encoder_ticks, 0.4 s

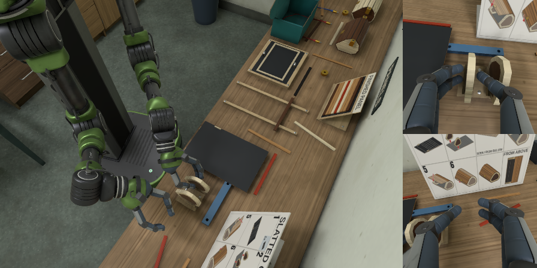R joints 53 2 121 -119 96 -120, 490 -504 950, 75 -27 -60, -35 -94 0, 30, tips 0 -24 146, 12 23 147, -12 23 147. L joints -55 26 76 11 -45 110, 525 -336 861, 69 -19 -70, -26 -97 1, 24, tips 0 21 146, 12 -20 146, -12 -20 146. Torso joints 562. Camera 688 -661 1776, -18 48 -86, 96 28 -5
2649,2072,3426,697,3144,684,30,0,-24,146,12,23,147,-12,23,147,1418,2344,2914,2174,1535,3297,24,0,21,146,12,-20,146,-12,-20,146,562

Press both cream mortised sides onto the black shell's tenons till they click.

2649,2072,3426,697,3144,684,30,0,-24,146,12,23,147,-12,23,147,1418,2344,2914,2174,1535,3297,11,0,13,146,12,-14,146,-12,-14,146,562
